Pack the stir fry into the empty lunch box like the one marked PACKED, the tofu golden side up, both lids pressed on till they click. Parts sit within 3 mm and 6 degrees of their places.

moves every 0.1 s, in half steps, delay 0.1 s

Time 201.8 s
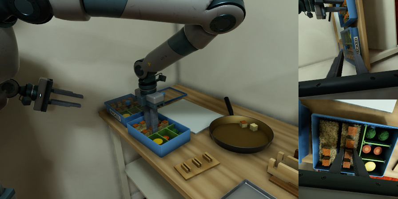C524 R494618437500600499560499420028e543504386 L419589461582544537461589478030e307593384

R533428500500506500500
R570444502500512500500
R604470503500518500497
R630492506500522500500
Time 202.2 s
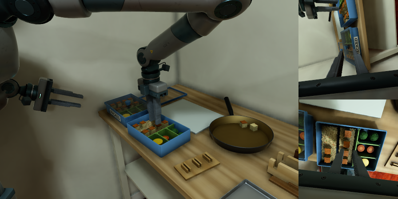C524 R499608437500600500558499418028e544494381 L419589461582544537461590478030e306593384

R639502507502524499500
R641504507502524499500
R640504506502524499500
R640504506502524499500
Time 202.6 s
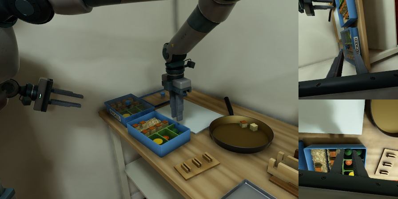C524 R523607438500600500546500411025e544486376 L419589461582544536461589478030e307593384

R640506506501524497500
R642506505501524497500
R641506507499524498500
R641506507499524498500
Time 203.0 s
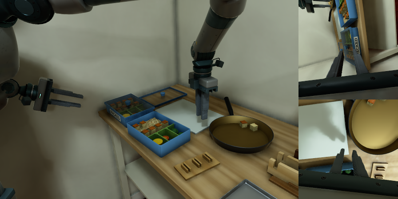C524 R548609440499600500532500405025e544485376 L419589461582544537461589478030e306593384

R639506507501524497500
R636508506501522497500
R627510505501522497500
R599518503501516497500
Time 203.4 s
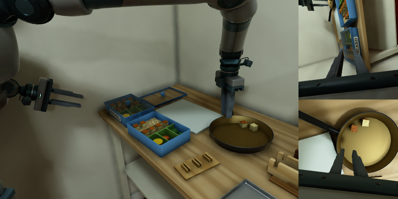C524 R574610441499600500518500402025e544492380 L419589461582544537461589478030e306593384

R567526501499512498500e493550541
R535522499e494532529
Re496512520
R502500499
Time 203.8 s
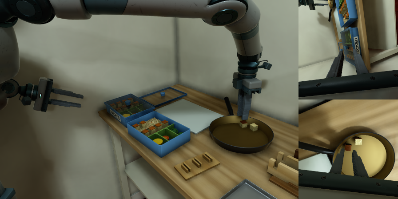C524 R588615442499600500510500400025e543500386 L419589461582545537461589478030e306593384

hold
hold
hold
R496514500502496499500
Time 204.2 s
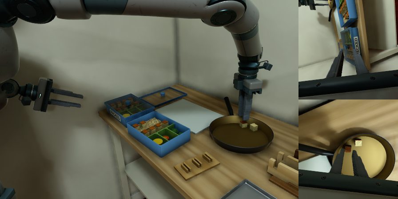C524 R589615442500600500510500400025e543500387 L419589461582544537461590478030e306593384

R496528500502494499500
R496538500500494500500
R497536499500496500500
R496524500
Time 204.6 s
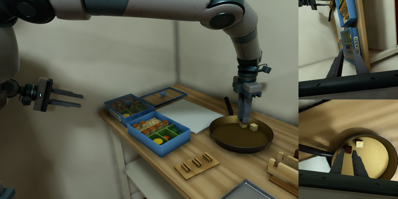C524 R588619442500600500512500401025e543503389 L419589461582544537461589478030e306593384

hold
hold
hold
R499498498500500500497
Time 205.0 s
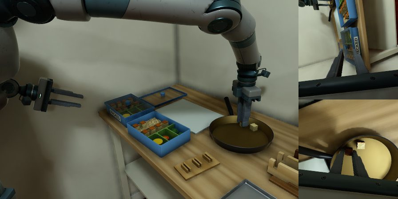C524 R588622442500600500513500401025e542505390 L419589461582544537461590478030e306593384

hold
hold
R496496497500500500497
hold
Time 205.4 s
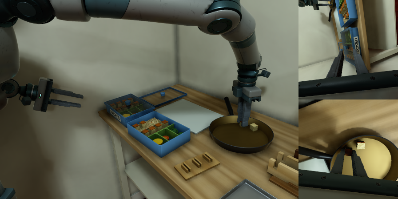C524 R588623442500600500513500401022e542505391 L419589461582544537461589478030e306593384

hold
hold
hold
R494476501
R481456502499498498500
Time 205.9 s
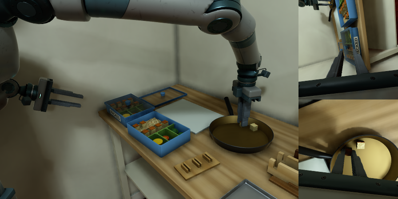C524 R588623442500600500513500401020e542505390 L419589461582544537461589478030e306593384

R446446508500492500500
R407450514500484500500
R374460520500480500500
R359466526500478500500
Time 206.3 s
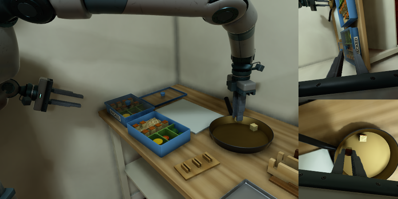C524 R581615443500600500517500401020e543498385 L419589461582544537461590478030e306593384

R351470527501476502500
R351472527501476502500
R350472525501476502500
R350474525501476502500
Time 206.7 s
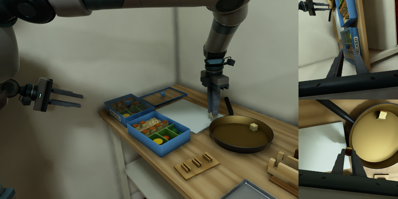C524 R556610448501600500531500405020e544492381 L419589461582544537461590478030e306593384

R350474525501476502500
R350474525499476503500
R350472525499478503500
R351474527499478503500
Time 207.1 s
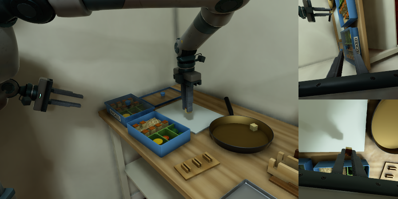C524 R530606453501600500545500411020e544493382 L419589461582544537461590478030e306593384

R357482525500478500500
R367492524500478500500
R400514515500484500500
R437532508501490502500
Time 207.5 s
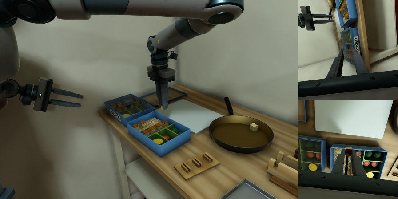C524 R505603458500600500556500417020e543501391 L419589461582544537461589478030e306593384

R470532501
hold
hold
hold
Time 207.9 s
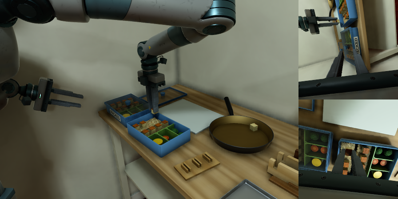C524 R497608459500600500560500420020e541507395 L419589461582545536461589478030e307593383

hold
R500516500e497506508
R501534502501500497500e496510515
R501546502e493522517
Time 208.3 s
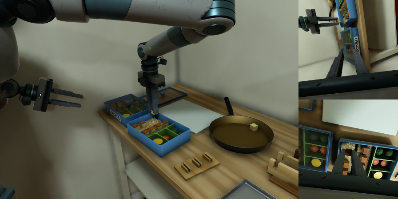C524 R497609459500600500560501420020e541507395 L419589461582544537461590478030e306593383

R501542502e494520512
R499528498
hold
hold
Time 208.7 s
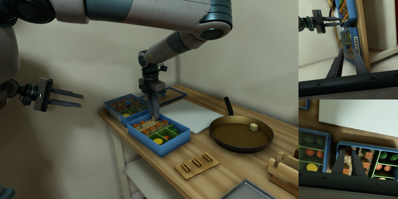C524 R497616460501600501560500420020e540510398 L419589461582544537461589478030e306593384

R497498499
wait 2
R497500499
R496502497
hold
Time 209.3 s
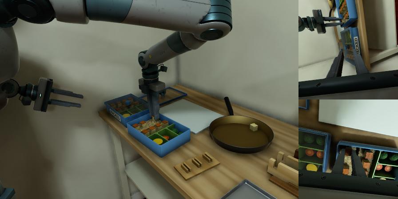C524 R497616460501600501560500420020e540510398 L419589461582544536461589478030e306593384

hold
hold
R497498499500500500508
hold
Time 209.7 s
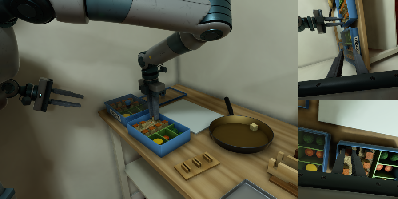C524 R497617460501600501560500420020e540511398 L419589461582544537461589478030e306593384

R499494498
R499476498
R503458496
R529450491500502500500
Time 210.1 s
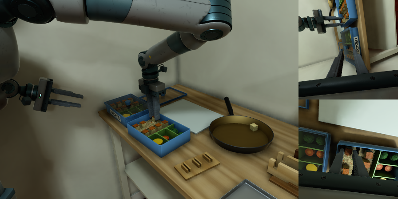C524 R497616460501600501560500420028e540510398 L419589461582544537461589478030e306593384

R562454481500506500500
R600470472500510500500
R623488465500512500500
R636498464500514500500
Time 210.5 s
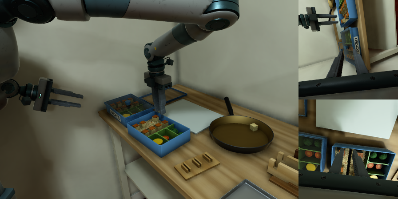C524 R506609457501600501558500418028e542502391 L419589461582544536461590478030e306593384

R640502464500514500500
R640502464500514500500
R640500464500514500500
R639500462499514498500
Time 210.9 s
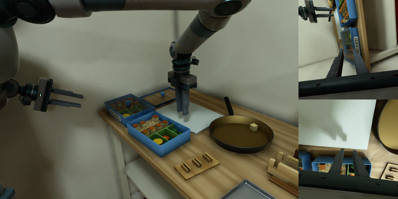C524 R531609451500600500551500414028e544493382 L419589461582544536461589478030e306593384

R641500461499514498500
R639502462501514497500
R642502463501514497500
R640502464501514497500
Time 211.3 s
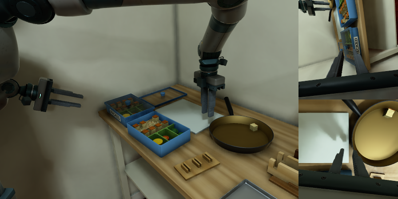C524 R556610445500600500543500410028e544490379 L419589461582544537461589478030e306593384

R640502464500514500500
R636504464500514500500
R628506465499512498500
R600516472501510497500
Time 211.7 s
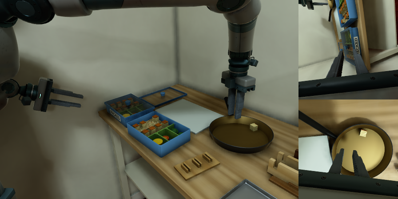C524 R581611438499600500535500406028e544493381 L419589461582544537461589478030e306593384

R568524480
R534520488499504498500
hold
hold
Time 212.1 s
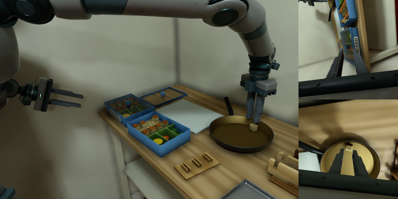C524 R596615435499600500530501405028e543500386 L419589461582545537461589478030e306593384

R497498499
hold
hold
hold
R497512499502496499500
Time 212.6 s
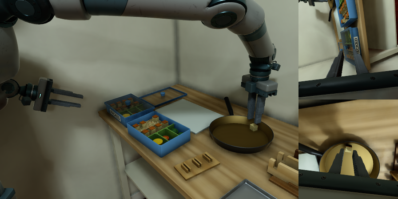C524 R596615435500600500530500405028e543501386 L419589461582544537461589478030e306593384

R496526497502494499500
R496538497500494500500
R499536498e492532524
R497524499e493522519
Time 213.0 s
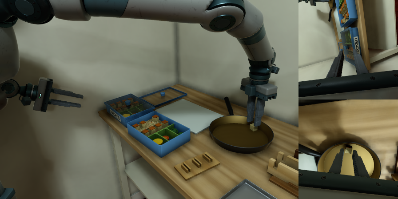C524 R596619435500600500532500405028e542504388 L419589461582544537461589478030e306593384

Re497508512
hold
hold
hold
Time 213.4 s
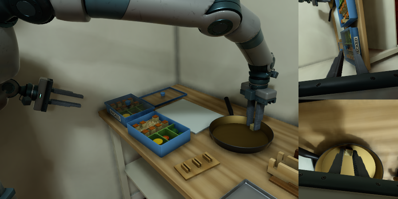C524 R596622435500600500533500406028e542506390 L419589461582544537461590478030e306593384

R499498498500500500497
hold
R497498499500500500497
R497496499
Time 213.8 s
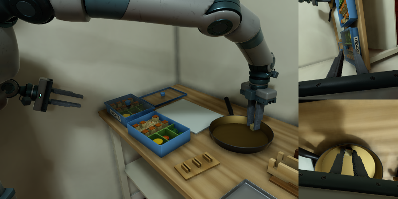C524 R596623435500600500533500406025e542506390 L419589461582544537461589478030e306593384

hold
R497496499502500499497
hold
R499496498500500500496
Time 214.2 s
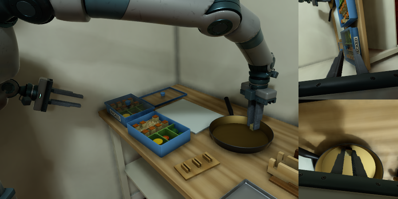C524 R596622435500600500533500406021e542506390 L419589461582544537461589478030e306593384

R498496496500500500509
R497498499500500500497
R497498499499500498509
hold
